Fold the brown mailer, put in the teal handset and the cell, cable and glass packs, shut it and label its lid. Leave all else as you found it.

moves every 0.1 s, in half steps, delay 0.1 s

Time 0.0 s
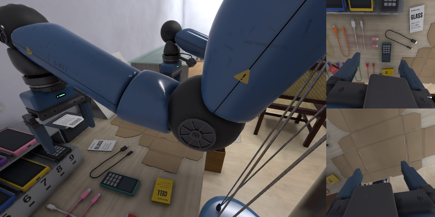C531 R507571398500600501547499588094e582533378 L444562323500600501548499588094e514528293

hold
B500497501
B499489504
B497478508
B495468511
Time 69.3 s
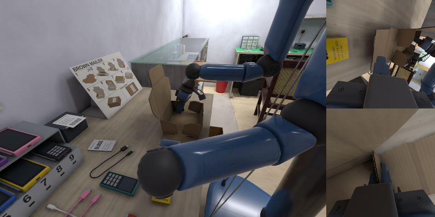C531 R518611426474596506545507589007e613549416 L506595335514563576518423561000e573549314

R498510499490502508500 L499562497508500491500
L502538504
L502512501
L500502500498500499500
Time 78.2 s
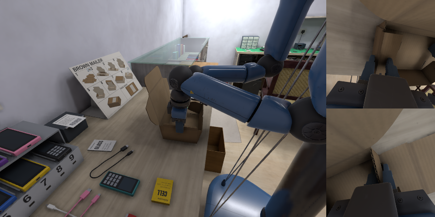C531 R518611426473595516546498589015e613549415 L515598374502599517523483596027e576549316

hold
hold
hold
hold
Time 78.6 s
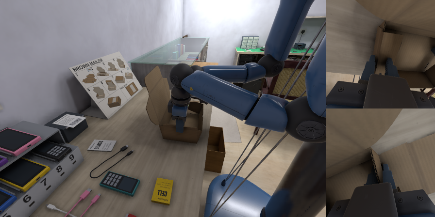C531 R518611426472595516546499589015e613549415 L515598374502599515523485596027e575549316

R499498483499500497540
R497486465499498497540
R491478456494492498540
R490480457487486498540
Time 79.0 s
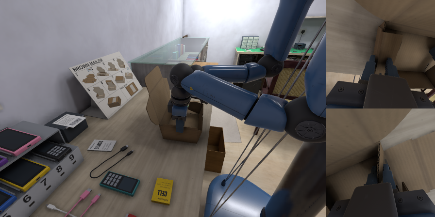C531 R517609420473595514544499590018e613549415 L515598374502599514523486596026e575549317

R490486460491482496540
R492492468498480492540
R489500473499480490533 L499520497498498499500
R482502476501482491500
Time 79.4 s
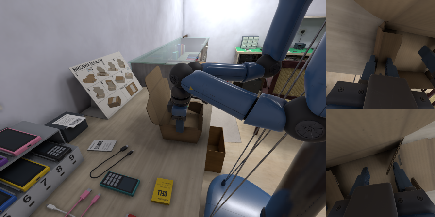C531 R516606413475597507532501595065e611548415 L515598374502599514523486596026e575549317

R474502478503486492500
R472498481500492493500
R489484495496510495500
R509470511493528496500
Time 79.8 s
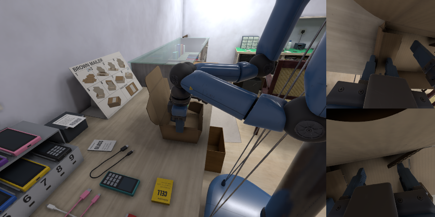C531 R512606408480598506525499597076e603548414 L515598374502599513523487596026e575549317

R521466519492534494500
R521466519492536494500
R517470518493536493500
R514472519493536493500
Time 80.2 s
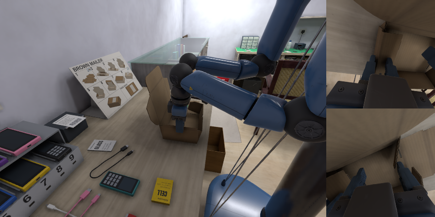C531 R516598412485599505550503587076e604548414 L515598374502599513523487596026e575549317

R514474519494536494500
R516478520496536492500
R514482519496536492500
R514486519494536494500
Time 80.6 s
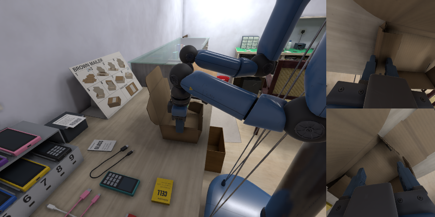C531 R520592416491600503572504569076e604548415 L515598374502599513523487596026e575549317

R513492520496536495500
R510498521498536496500
R508500520498536496500
R508502517498536496500
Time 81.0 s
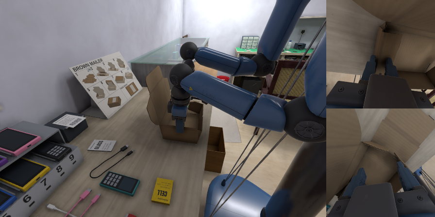C531 R524590421496600502590503543076e605548416 L515598374502599513523487596025e575549317

R508502517498536496500
R511500517496538495500
R511500517498538496500
R509502515498536496500
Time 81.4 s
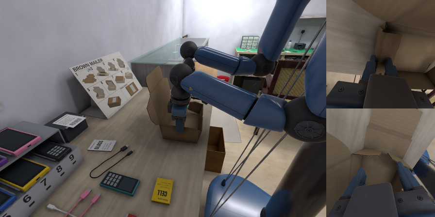C531 R526590424499600501598501518076e605548416 L515598374502599513523487596025e575549317

R507504514498536496500
R505506511499536497500
R503506509500536500500
R502506508500534500500
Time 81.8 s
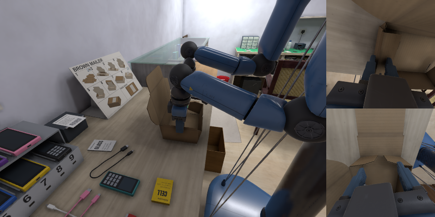C531 R528591427500600500599500487076e606548417 L515598374502599513523487597025e575549317

R501504506499520497500
hold
R497500501500500500500
hold
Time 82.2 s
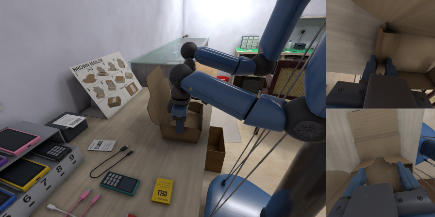C531 R528592427501600500597499478076e606548417 L515598374502599513523487597025e575549317

hold
hold
R497502501
R496502502
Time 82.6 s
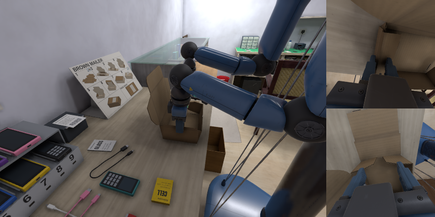C531 R528592427501600500597499478076e606548417 L515598374502599513523487597025e575549317

R496502502
hold
hold
R499506502 L500514500500498500515
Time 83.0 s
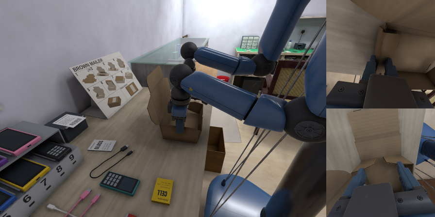C531 R528592427501600500597499478076e606548417 L515598374502599513523487597025e575549317

R499512502 L500514500500498500504
R499514502 L500512500
R499514502 L500508500
R499514502 L500500500
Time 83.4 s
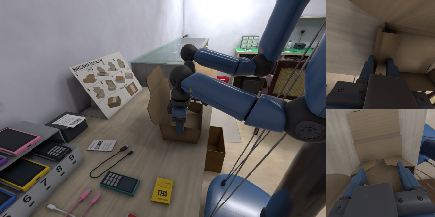C531 R528594428501600500597499478076e606548417 L515599374502599513522487597030e575549316

R500512500 L500498500500500500500
R503508499
hold
L498500499
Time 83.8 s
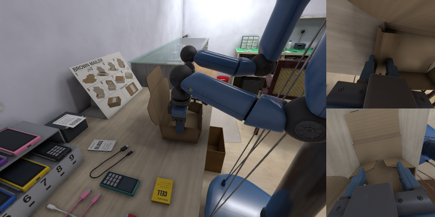C531 R528595428501600500598499478076e606548417 L515599374502599513522487597030e575549316

hold
hold
hold
R501514498500500500476
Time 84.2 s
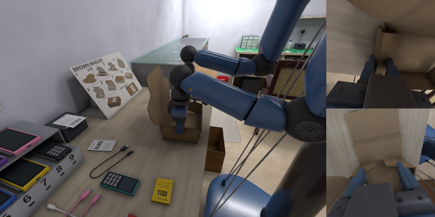C531 R528595428501600500598499478076e606548417 L515599374502599513522487597029e575549316

R501522498
hold
R502522497
hold
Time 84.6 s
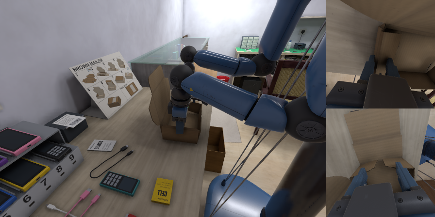C531 R528596428501600500598499478062e606548417 L515599374502599513522487597029e575549316

hold
hold
hold
hold
L497508493489500502490
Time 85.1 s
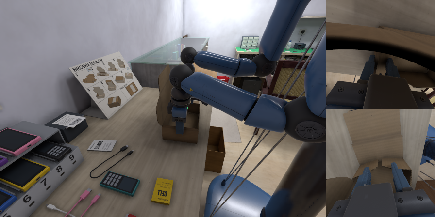C531 R528597428500600500597500478051e606548417 L515599374502599513522487597029e575549316

L494514487479500503490
L494514491483500503478
L497512493489500502500
hold
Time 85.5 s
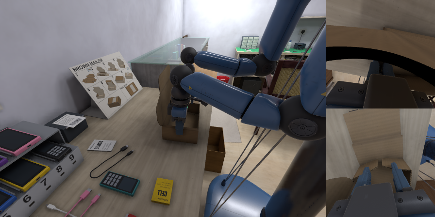C531 R528597428500600500598500478051e607548417 L514601372499600502522498597010e574549318

hold
L499510502
L499510502501500498497
hold
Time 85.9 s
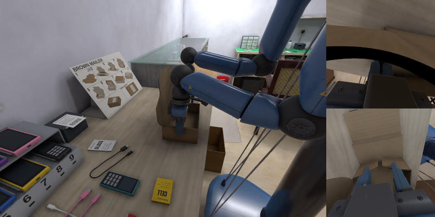C531 R528597428500600500597500478051e606548417 L514601372499600500523500597009e573549318

hold
L499508502
L499504502
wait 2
L499506502
L499510502
L497512501
L497514501
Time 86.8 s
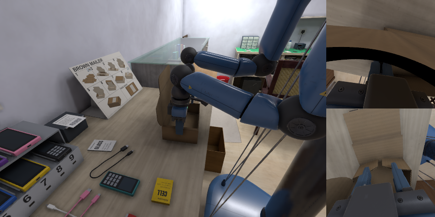C531 R528597428500600500597500478051e606548417 L514601372499600500523500597009e573549318

hold
hold
L497510501500498500504
L496506502
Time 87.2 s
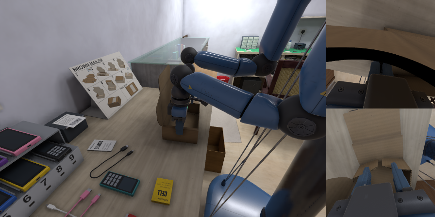C531 R528597428500600500597500478051e606548417 L514601372499600500523500597009e573549318

L499504502
L499500502503500499500
L499494502
L497488501
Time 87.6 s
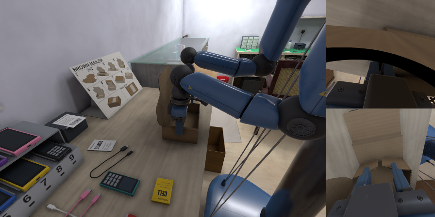C531 R528597428500600500597500478051e607548417 L514601372499600501523499597013e574549318

L498490499
R501510498
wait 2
L498500499500500500493
hold
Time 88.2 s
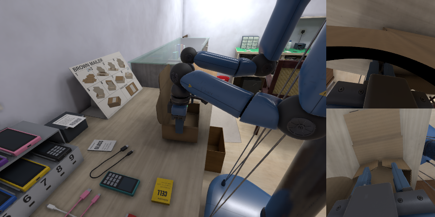C531 R528597428500600500597500478051e607548417 L514599372499600501523499597013e573549318

hold
hold
hold
hold
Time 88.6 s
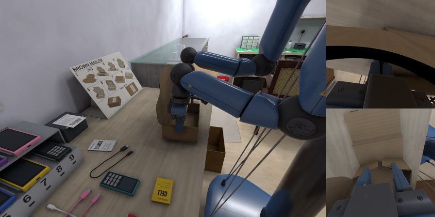C531 R528597428500600500597500478051e607548417 L514599372499600500523500597009e573549318

hold
L499498502
L499500502
L502504501
L502510501
L499512502
L499512502
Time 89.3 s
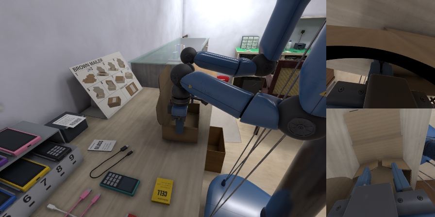C531 R528597427500600500598500478051e607548417 L514601371499600501523500597009e574549318

L498514503
L498516503
hold
hold
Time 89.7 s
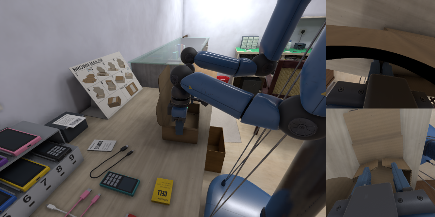C531 R528597427500600500598500478051e606548417 L514601371499600501523499597009e573548318

L498510503500500500509
L498506503502500501500
L494508506506500513500
L491512503507498526500
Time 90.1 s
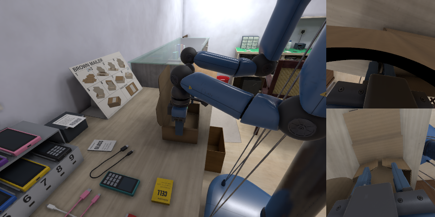C531 R528597427500600500598500478051e606548417 L514601372497600502523499597018e574549318

L490514501507500533500
L490518501507500533500
L490518501508500532500
L487512501507500533500
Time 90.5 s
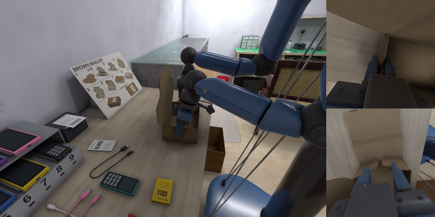C531 R528597428500600500598500478051e606548417 L512603372474596507522499597018e581549311

L487512501507500533500
L489510502507500533500
L487510501507500533500
L488508500508500532500
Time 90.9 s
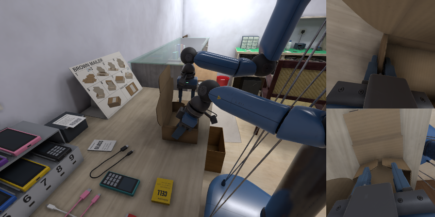C531 R528597428500600500598500478051e606548417 L509606373448584512523500597018e587547302

L493504500505500518500
L497502501501500506500
hold
hold
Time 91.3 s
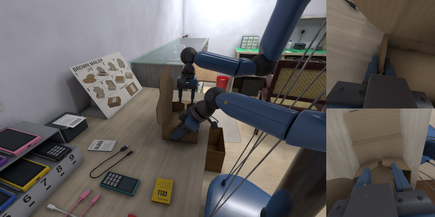C531 R528597428500600500598500478051e607548417 L508606373441579514523499597018e588547300

L498502499500500500491
hold
hold
hold
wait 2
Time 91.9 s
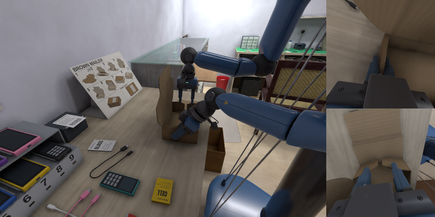C531 R528597428500600500598500478051e607548417 L508606373441579515523499597013e588547300

hold
hold
L498502499494500501500
L496504495489500502500
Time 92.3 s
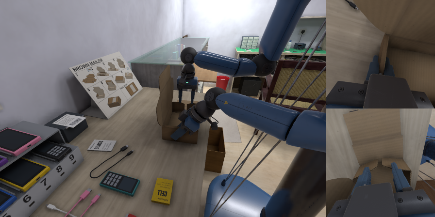C531 R528597428500600500598500478051e607548417 L508606373441579514523499597013e588547300

L497506493486500503500
L497510493483500503500
L496518495
L498526496
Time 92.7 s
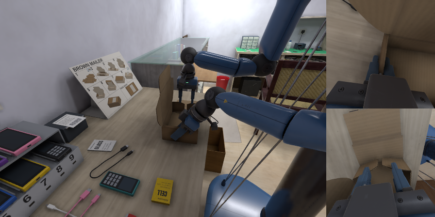C531 R528597428500600500597500478051e606548417 L508606372440579510524506597014e587547301

L498530496
L498532496
L498530496493498500504
hold
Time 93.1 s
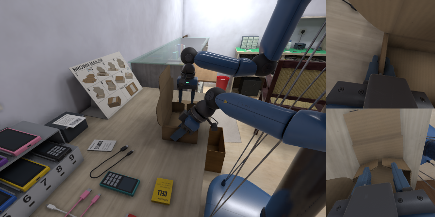C531 R528597428500600500598500478051e606548417 L508607372439579510524506597015e586547301

hold
hold
hold
L498526496
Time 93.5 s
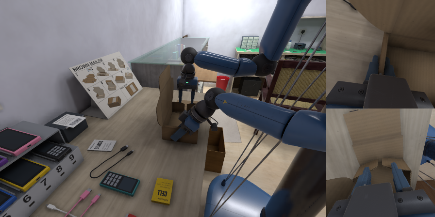C531 R528597428500600500598500478051e606548417 L508608372440579509524507597015e586547301

hold
hold
L498526496496498502508
L498526499497498501500
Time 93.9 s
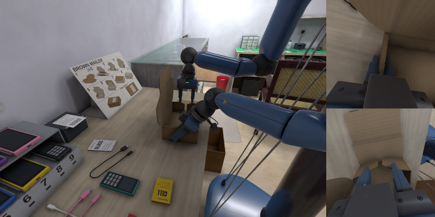C531 R528597428500600500598500478051e606548417 L508608372440579509524507597015e586547301

hold
hold
hold
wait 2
R503488507495486504460 L497516501502500504490
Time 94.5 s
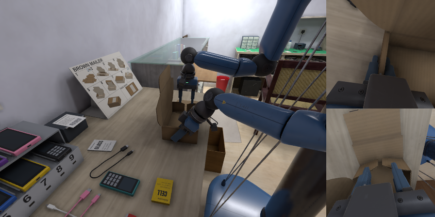C531 R528597428500600500598500478051e606548417 L509609372441580509523506597015e586547302

R504470512492472509460 L499512502508500503500
R501468520491470511460 L498510503508500503500
R502476526491470513500 L496508502508500503493
R505484529490470515460 L496506502505500503493
